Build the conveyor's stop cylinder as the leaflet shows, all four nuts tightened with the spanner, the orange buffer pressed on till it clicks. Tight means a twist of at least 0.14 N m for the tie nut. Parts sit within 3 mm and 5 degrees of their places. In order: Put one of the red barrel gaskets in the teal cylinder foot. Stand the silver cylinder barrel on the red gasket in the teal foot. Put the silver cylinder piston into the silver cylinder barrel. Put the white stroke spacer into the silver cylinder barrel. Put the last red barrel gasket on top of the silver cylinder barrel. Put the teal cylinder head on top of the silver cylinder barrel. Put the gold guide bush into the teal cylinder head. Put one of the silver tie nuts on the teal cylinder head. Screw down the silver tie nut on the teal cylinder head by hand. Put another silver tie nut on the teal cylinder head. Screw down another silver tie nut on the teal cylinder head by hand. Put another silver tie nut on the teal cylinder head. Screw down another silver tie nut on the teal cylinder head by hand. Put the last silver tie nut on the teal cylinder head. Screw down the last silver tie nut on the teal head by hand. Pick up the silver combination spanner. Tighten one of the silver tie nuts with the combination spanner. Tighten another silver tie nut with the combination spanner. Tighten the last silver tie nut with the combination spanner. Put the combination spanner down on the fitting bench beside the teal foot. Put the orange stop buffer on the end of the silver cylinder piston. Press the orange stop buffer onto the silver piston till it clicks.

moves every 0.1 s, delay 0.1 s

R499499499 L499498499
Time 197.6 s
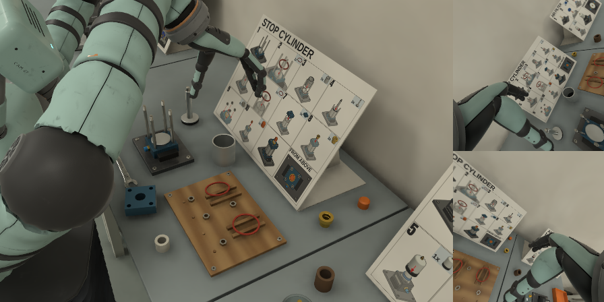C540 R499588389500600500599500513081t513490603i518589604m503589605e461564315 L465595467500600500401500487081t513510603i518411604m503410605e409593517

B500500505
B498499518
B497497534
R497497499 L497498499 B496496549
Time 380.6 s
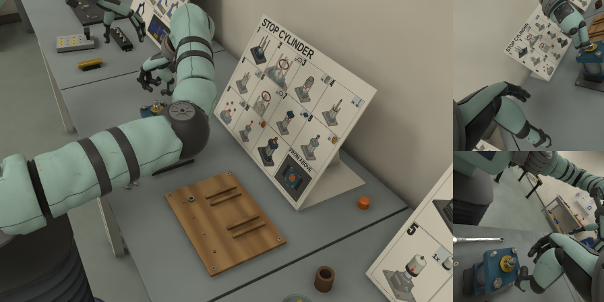C540 R460631458500600500411500546012t514522590i515557592m505536563e483600376 L434620508500600500401500487074t512504605i520418605m506417605e337578511

R519510455500505501500
R518518454500504501500
R517521455499504500500
R517521456499504500500
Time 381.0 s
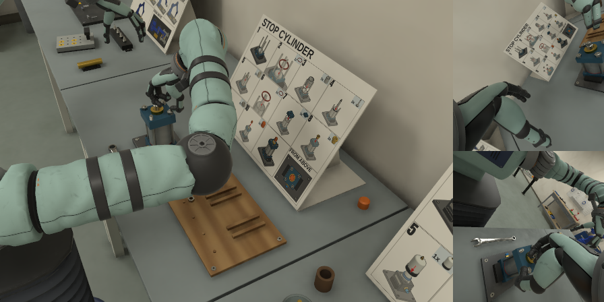C540 R469637437501600501416500554012t514522590i515557592m505536563e491605355 L434620508500600500401500487074t512504605i520418605m506417605e337578511

R517521456499504501500
R517522457499504501500
R516528460499504500500
R514533465499504500500
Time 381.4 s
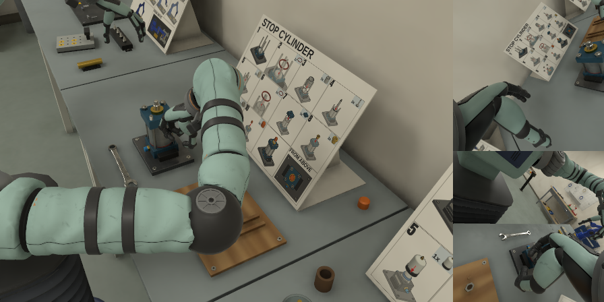C540 R477648419500600500419500559012t514522590i515557592m505536563e492612335 L434620508500600500401500487074t512504605i520418605m506417605e337578511

R510536474500504500500
R505536484500504500500
R502528492
R500517497499501500500
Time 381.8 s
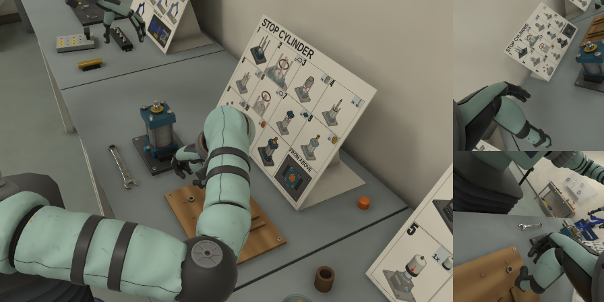C540 R480663411500600500423500563012t514522590i515557592m505536563e489620326 L434620508500600500401500487074t512504605i520418605m506417605e337578511

R499507499
hold
hold
hold
hold
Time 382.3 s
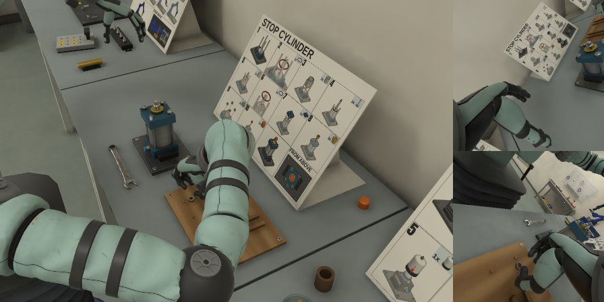C540 R480665411500600499423500564012t514522590i515557592m505536563e489621326 L434620508500600500401500487074t512504605i520418605m506417605e337578511

hold
R499499500
hold
R500498500
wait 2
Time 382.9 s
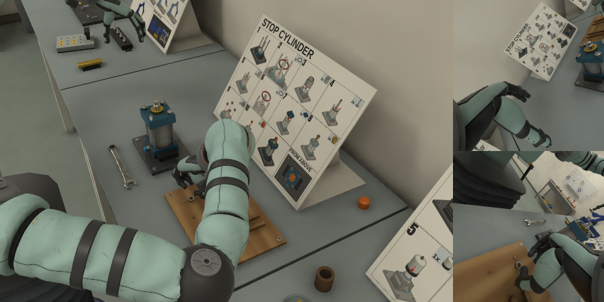C540 R480665411500600499423500564012t514522590i515557592m505536563e489621327 L434620508500600500401500487074t512504605i520418605m506417605e337578511

R499503499
R499507499
R499510499501499500500
R499512499
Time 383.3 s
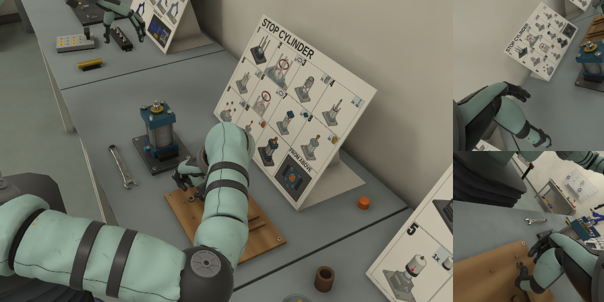C540 R480668411500600500422500563012t514522590i515557592m505536563e488623327 L434620508500600500401500487074t512504605i520418605m506417605e337578511

R500510499
R499506499
R499503499
hold
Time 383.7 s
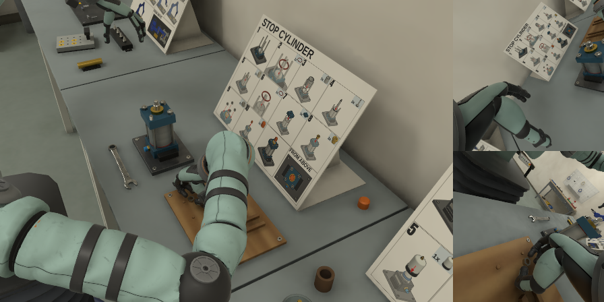C540 R480672411500600500422500563012t514522590i515557591m505536563e488626327 L434620508500600500401500487074t512504605i520418605m506417605e337578511

hold
hold
Ri499500500
hold
R500500499
hold
R499499499
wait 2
Ri500501501
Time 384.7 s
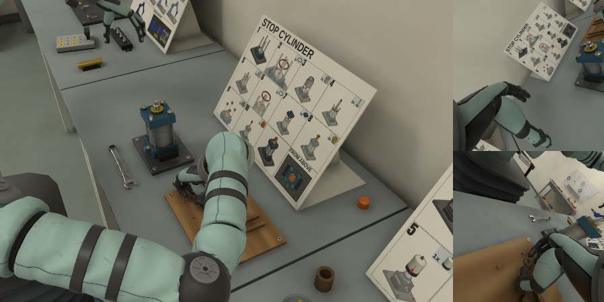C540 R480672411500600500422500563012t514522590i514557591m505536563e488626327 L434620508500600500401500487074t512504605i520418605m506417605e337578511

Ri499501501
hold
Rt500502501i500498501
Rt500504501i500496501
Rt500504500i500495500
R500500499t500504500i501495500
Ri501495500
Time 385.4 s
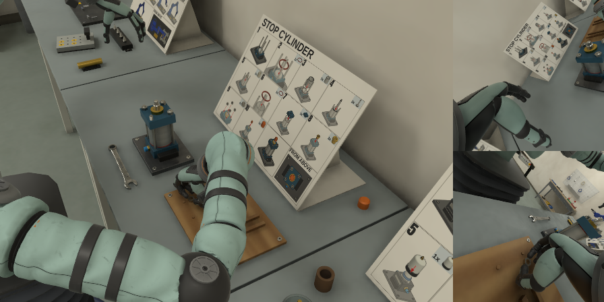C540 R480672411500600500422500563005t515526591i515552591m505536563e488626327 L434620508500600500401500487074t512504605i520418605m506417605e337578511

Ri500495500
Rt500502500i500495501
Rt500499499i500499499m500500499
Ri500500499m500500498
hold
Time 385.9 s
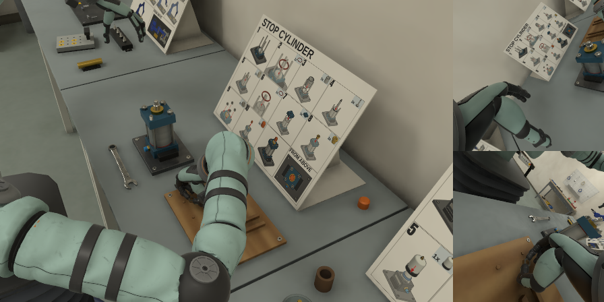C540 R480672411500600500422500563004t514526591i515549591m506536562e488626327 L434620508500600500401500487074t512504605i520418605m506417605e337578511

Rt500503499i500498500m500500498
Rm500500498
hold
Rm500500498
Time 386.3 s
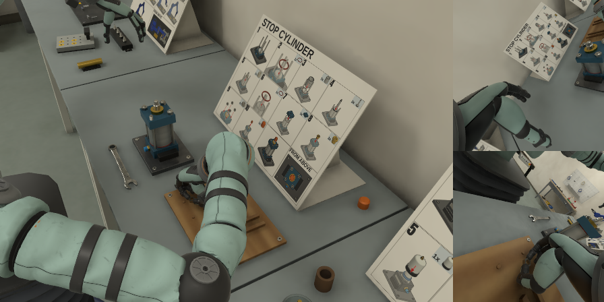C540 R480672411500600500422500563003t514527590i515549591m506536559e488626327 L434620508500600500401500487074t512504605i520418605m506417605e337578511

hold
hold
Rt500501500
hold
hold
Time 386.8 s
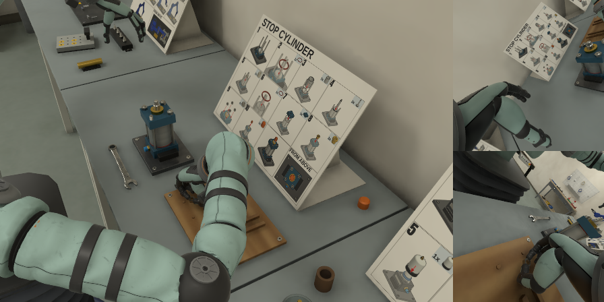C540 R480672411500600500422500563004t514526590i515549591m506536558e488626327 L434620508500600500401500487074t512504605i520418605m506417605e337578511

R500496499
R500492499
R499488499
R498483500500499500500
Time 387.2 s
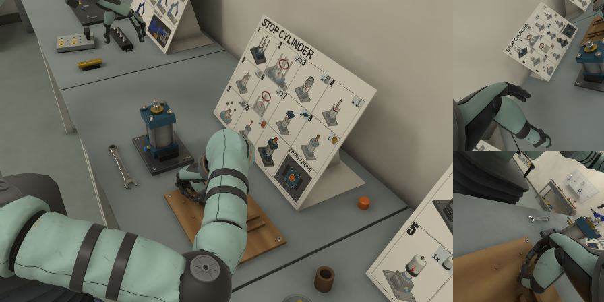C540 R480670411500600500422500563004t514526590i515549592m506536558e488624327 L434620508500600500401500487074t512504605i520418605m506417605e337578511

R496473503500497500500
R494464507500495500500
R489461515500494500500
R483462524500494500500
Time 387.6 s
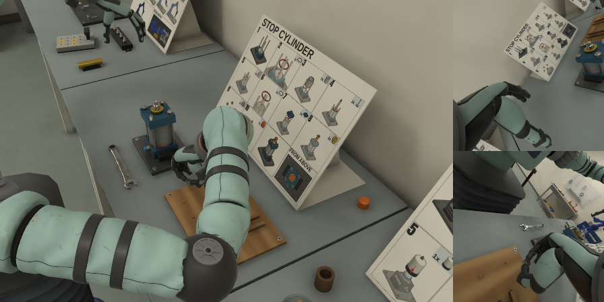C540 R476654417500600500418500557004t514526590i515549592m506536558e491617332 L434620508500600500401500487074t512504605i520418605m506417605e337578511

R478468532500494500500
R475473536500494500500
R475476537500495500500
R474477537500495500500
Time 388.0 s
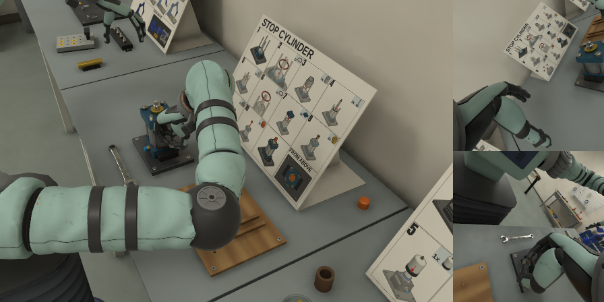C540 R466642433500600499413501549004t514526590i515549592m506536558e491610350 L434620508500600500401500487074t512504605i520418605m506417605e337578511

R474477536501495500500
R476479534501495500500
R482490526501496500500
R488501517501497500500
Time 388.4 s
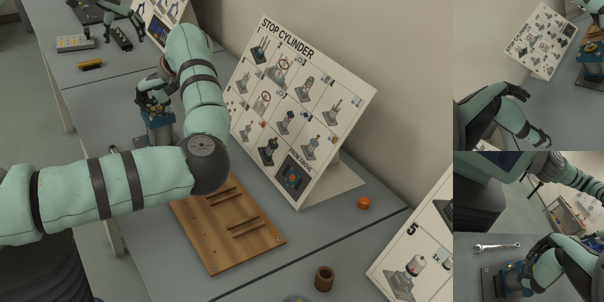C540 R457636446500600499410501543004t514526590i515549592m506536558e487605368 L434620508500600500401500487074t512504605i520418605m506417605e337578511

R494506507501498500500
R498506501
R499504498
hold
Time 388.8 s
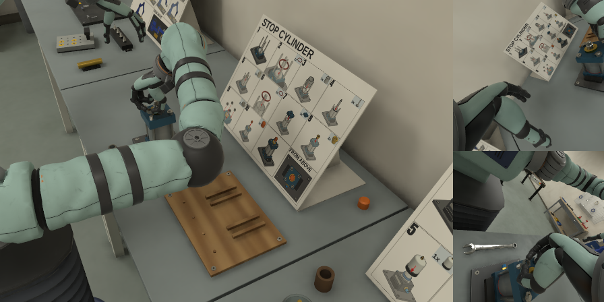C540 R456639448500600500409500541004t514526590i515549592m506536558e486607370 L434620508500600500401500487074t512504605i520418605m506417605e337578511

hold
R500498499
R500499499
R500502499
R500505499
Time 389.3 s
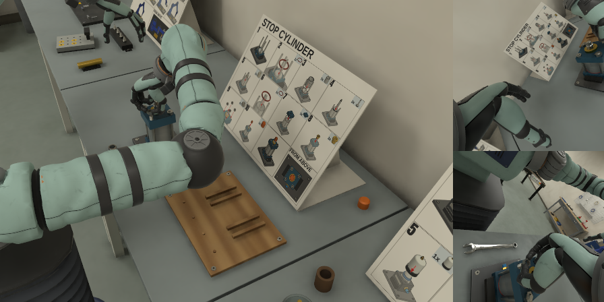C540 R456640448500600500409500542004t514526590i515549592m506536558e486607370 L434620508500600500401500487074t512504605i520418605m506417605e337578511

R500506499
R500505498
R500502498
hold
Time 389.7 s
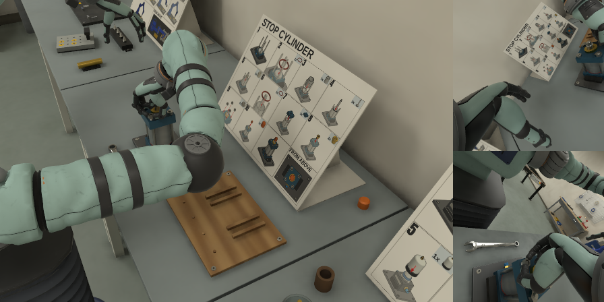C540 R456642448500600500409500542004t514526591i515549592m506536558e486609370 L434620508500600500401500487074t512504605i520418605m506417605e337578511

hold
hold
hold
R500500498
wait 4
Rt500499500i500499500
Ri500501500
Rt500498500i500502500
Rt500497500i500503500
Rt500498500
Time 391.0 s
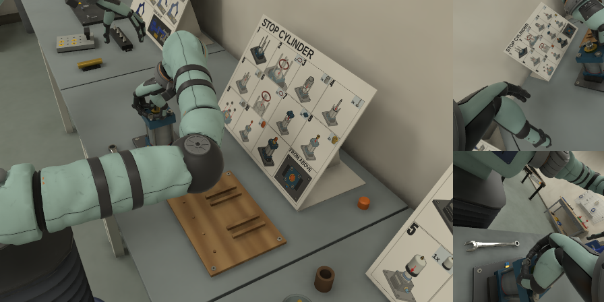C540 R456643448500600500409500542007t514524590i515551592m506536558e486609370 L434620508500600500401500487074t512504605i520418605m506417605e337578511

Rt500501500
Rt500501500i499502500m500500502
R500498500504500499500m500500503
R502499502510500497500i500501500m500500503
